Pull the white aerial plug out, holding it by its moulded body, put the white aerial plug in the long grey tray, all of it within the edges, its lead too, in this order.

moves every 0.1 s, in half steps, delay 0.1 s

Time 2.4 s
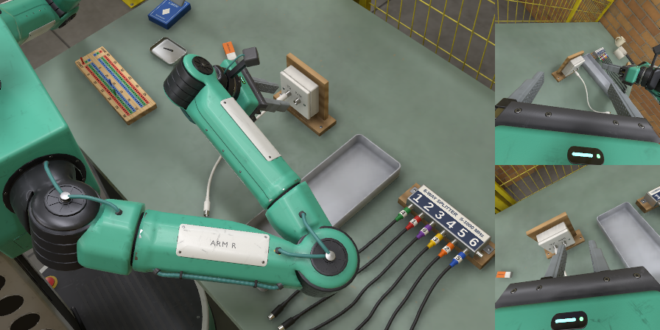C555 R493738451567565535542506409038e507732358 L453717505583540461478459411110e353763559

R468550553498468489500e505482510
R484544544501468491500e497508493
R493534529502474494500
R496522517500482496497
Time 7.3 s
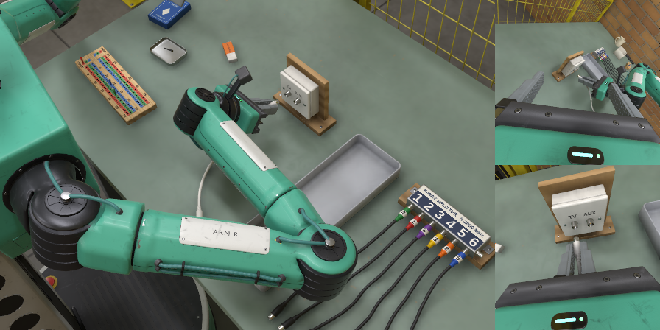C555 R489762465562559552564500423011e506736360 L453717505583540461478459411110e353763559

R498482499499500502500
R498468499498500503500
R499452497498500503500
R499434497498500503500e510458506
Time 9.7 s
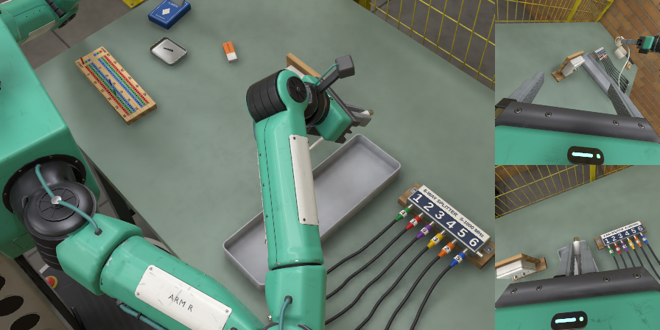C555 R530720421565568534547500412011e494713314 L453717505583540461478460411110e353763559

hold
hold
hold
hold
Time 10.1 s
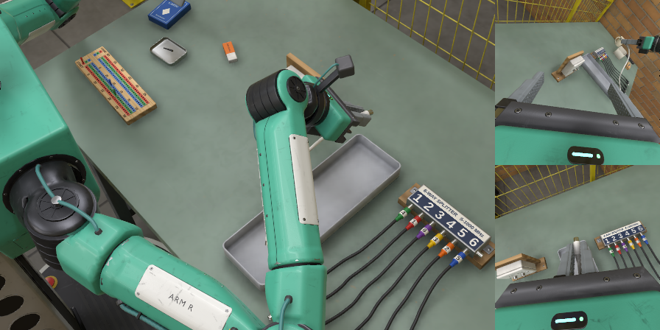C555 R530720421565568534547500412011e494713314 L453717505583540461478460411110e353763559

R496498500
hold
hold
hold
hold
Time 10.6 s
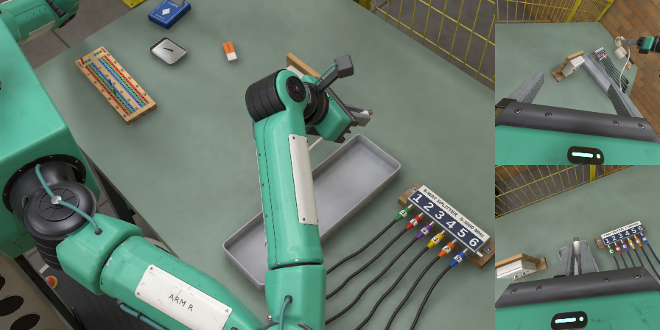C555 R529720421565568534547500412011e494713314 L453717505583540461478460411110e353763559

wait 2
R499506502
R501516503
R502532504499500502500
R506550506498500503500e500510500
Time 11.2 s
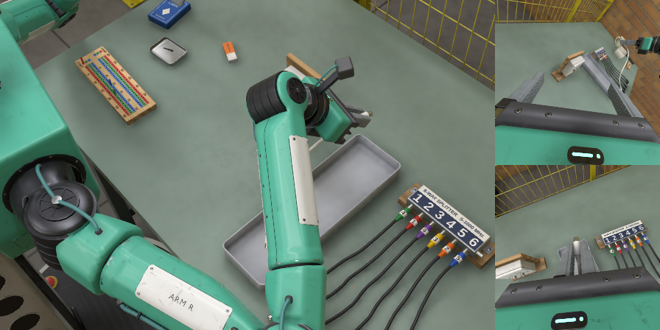C555 R530722421565568534547500412011e494714314 L453717505583540461478460411110e353763559

R508568510498500506500e501514503
R510578511497500508500
R509588513496498507500
R511590512497498505500
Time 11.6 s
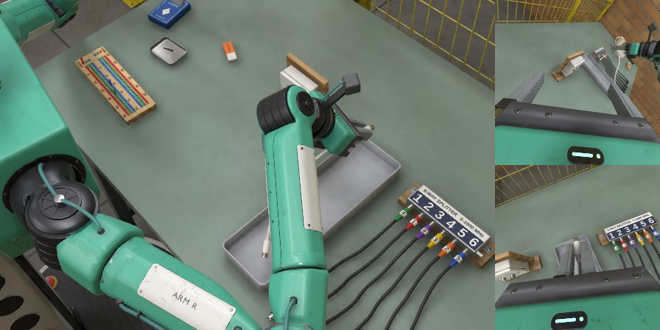C555 R532736423562571533547500412011e494717314 L453717505583540461478460411110e353763559

R510588511
R510584511
R506580509500500500500
R506576506e501524510
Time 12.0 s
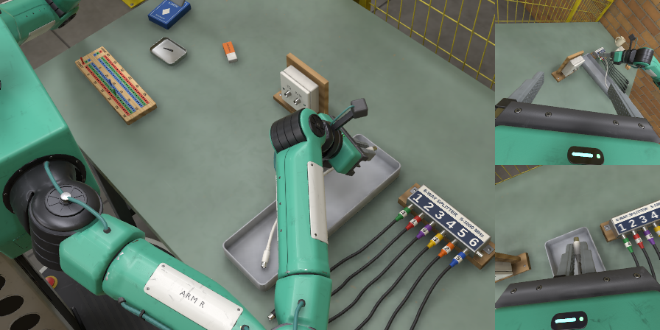C555 R535755426560573533548500412011e494724315 L453717505583540461478460411110e353763559

R505564503e501514506
R501552503e500518507
R499540502e500516504
R500530500
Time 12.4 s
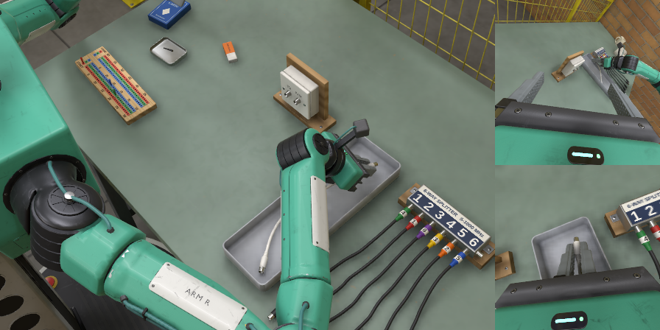C555 R536770427560573532547500412011e494728316 L453717505583540461478460411110e353763559

R500522500
R497516501
R497508501
hold
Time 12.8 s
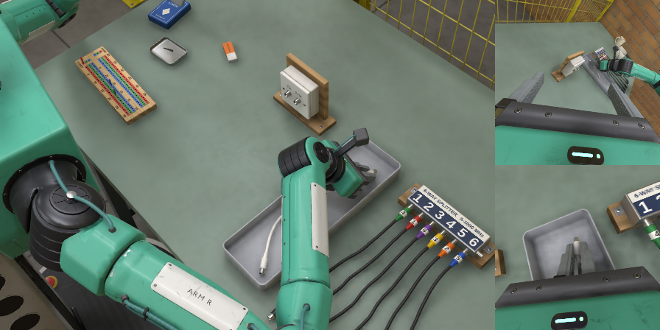C555 R536776427560573533547500412011e494730317 L453717505583540461478460411110e353763559

hold
hold
R498498499500500500516
hold
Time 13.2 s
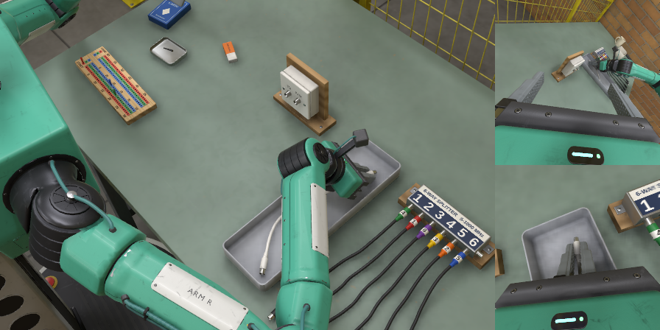C555 R536776427560573533548500412011e493730317 L453717505583540461478460411110e353763559

hold
hold
R497492498
R495484497
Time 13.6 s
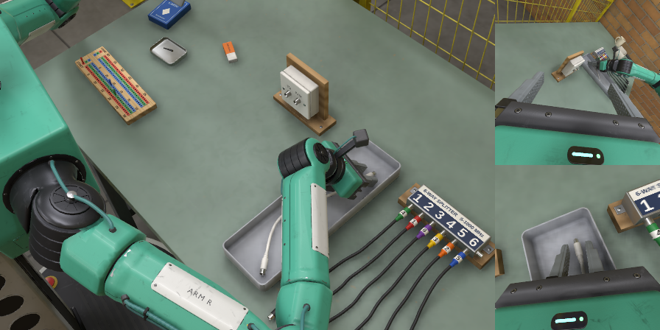C555 R536776427560573533548500412027e493730317 L453717505583540461478460411110e353763559

R491470496
R487452494
R482434491501500498508
R476420489503500495500
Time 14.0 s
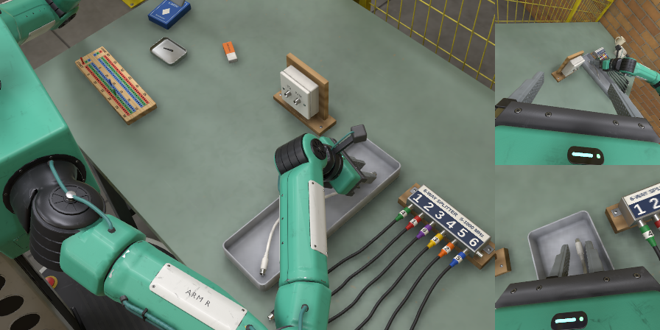C555 R535770426560573533548500412027e493728315 L453717505583540461478460411110e353763559

R469414485504500491526
R462410481507500485500
R461416480508500484538e486472474
R464428482508500484500e487476480
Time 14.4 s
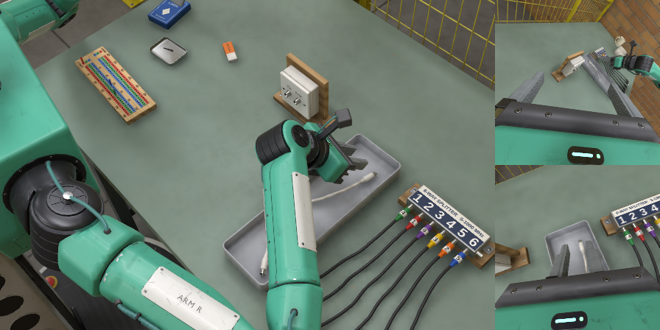C555 R529753423565568535548500412037e491723311 L453717505583540461478459411110e353763559

R473446487506500487511e491484485
R482466491504500493500
R492480495502500497500
hold
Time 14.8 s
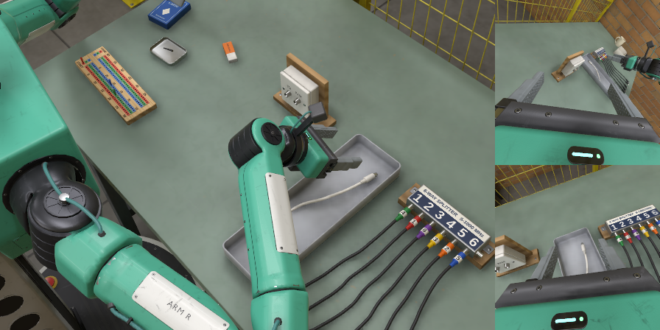C555 R523741420570560538548500412070e489719307 L453717505583540461478459411110e353763559

hold
hold
hold
hold
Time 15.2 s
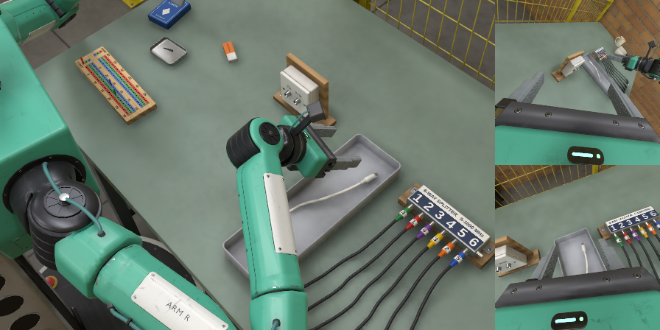C555 R523740420571559538548500412070e488719307 L453717505583540461478459411110e353763559

hold
hold
hold
hold
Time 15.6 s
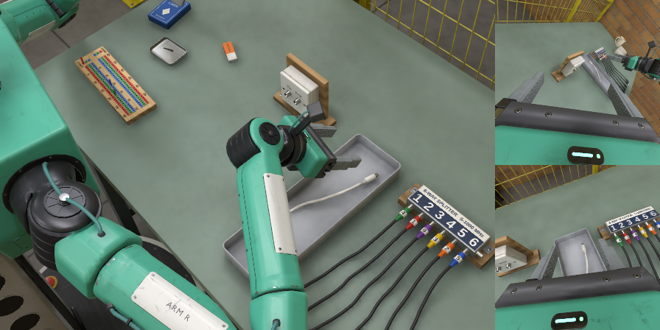C555 R523740420571560538548500412070e488719307 L453717505583540461478460411110e353763559

hold
hold
hold
hold
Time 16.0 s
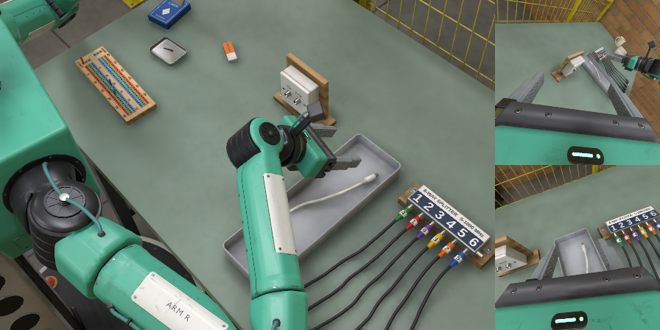C555 R523740420571560538548500412070e488719307 L453717505583540461478460411110e353763559

hold
hold
hold
hold
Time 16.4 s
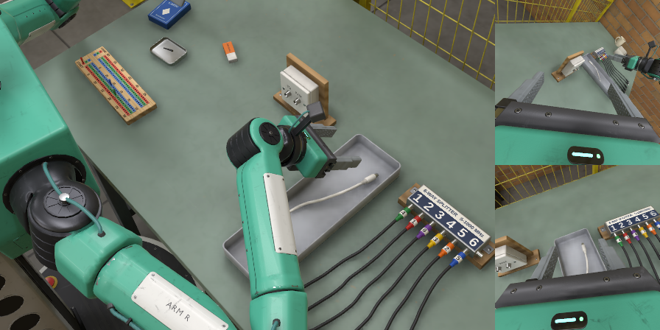C555 R523740420571560538548500412070e488719307 L453717505583540461478460411110e353763559

done
